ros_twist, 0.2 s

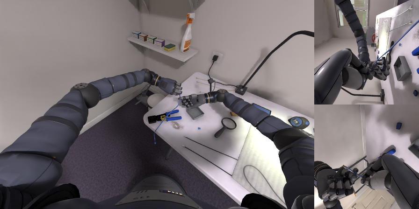R 552 -117 884, -27 92 29, 32 37 -87, 0, tips 15 42 125, 17 52 126, 6 45 63, -10 43 56, -22 42 51. L 576 -110 900, 22 -80 -55, 83 46 -33, 0, tips 11 -52 116, 19 -36 120, 6 -43 74, -10 -41 66, -22 -39 60. Base. Head 2 50. Camera 127 3 1324, 65 3 -76, 4 -100 0

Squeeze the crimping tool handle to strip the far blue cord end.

right_twist: {linear: {x: 0.092, y: -0.092, z: -0.006}, angular: {x: 0.00, y: 0.00, z: 0.36}}
right_gripper: {position: 0.000}
right_thumb: {thumb_x: 0.000, thumb_y: 0.000, thumb_z: 0.000}
right_index: {index_x: 0.000, index_y: 0.000, index_z: 0.000}
right_middle: {middle_x: 0.000, middle_y: 0.000, middle_z: 0.000}
right_ring: {ring_x: 0.000, ring_y: 0.000, ring_z: 0.000}
right_little: {little_x: 0.000, little_y: 0.000, little_z: 0.000}
left_twist: {linear: {x: 0.087, y: -0.082, z: -0.007}, angular: {x: 0.01, y: -0.01, z: 0.30}}
left_gripper: {position: 0.000}
left_thumb: {thumb_x: 0.000, thumb_y: 0.000, thumb_z: 0.000}
left_index: {index_x: 0.000, index_y: 0.000, index_z: 0.000}
left_middle: {middle_x: 0.000, middle_y: 0.000, middle_z: 0.000}
left_ring: {ring_x: 0.000, ring_y: 0.000, ring_z: 0.000}
left_little: {little_x: 0.000, little_y: 0.000, little_z: 0.000}
cmd_vel: {linear: {x: 0.000, y: 0.000}, angular: {z: 0.00}}
head: {pan: 0.00, tilt: 0.00}
